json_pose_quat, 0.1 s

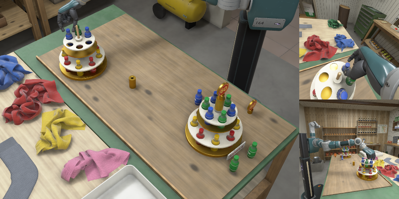R 191 -881 209, 35 -1 -94, 5 -100 3, 17, tips 15 24 124, 15 69 125, 7 42 69, -10 41 60, -22 41 55. Base. Camera 1482 -382 1193, -67 -7 -74, -10 100 0
{"arm": {"position": [0.191, -0.881, 0.209], "rotation": [0.009, 0.983, 0.028, 0.179], "gripper": 0.017, "thumb": [0.015, 0.024, 0.124], "index": [0.015, 0.069, 0.125], "middle": [0.007, 0.042, 0.069], "ring": [-0.010, 0.041, 0.060], "little": [-0.022, 0.041, 0.055]}, "base": [0.000, 0.000, 0.000]}

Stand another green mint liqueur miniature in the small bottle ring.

{"arm": {"position": [0.190, -0.881, 0.211], "gripper": 0.018, "thumb": [0.015, 0.023, 0.124], "index": [0.015, 0.070, 0.125], "middle": [0.007, 0.042, 0.071], "ring": [-0.010, 0.039, 0.063], "little": [-0.021, 0.039, 0.058]}}
